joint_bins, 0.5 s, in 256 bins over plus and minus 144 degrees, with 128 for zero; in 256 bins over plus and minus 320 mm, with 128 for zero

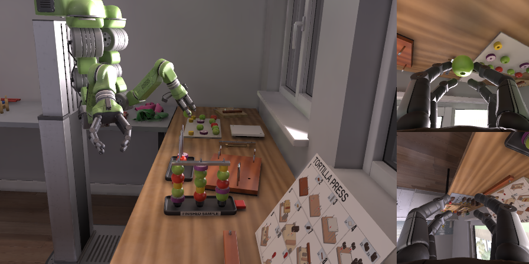R joints 63 -25 52 108 140 112 57, 274 -608 247, 26 -64 -72, 93 38 0, 44, tips 18 -30 147, 18 30 147, -18 30 146, -18 -30 147. L joints -26 -13 33 114 101 141 69, 472 118 187, 50 20 -85, -36 93 1, 36, tips 19 26 146, 18 -27 146, -18 -18 144, -18 18 145. Torso joints 737. Base. Camera 537 -1549 585, -1 96 -29, 100 2 2

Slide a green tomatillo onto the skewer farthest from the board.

128 128 128 128 128 128 128 90 128 128 128 128 128 128 128 128 128 128 128 128 112 137 134 113 114 138 128 43 128 128 128 128 128 128 128 128 128 128 128 128 128 128 128 128
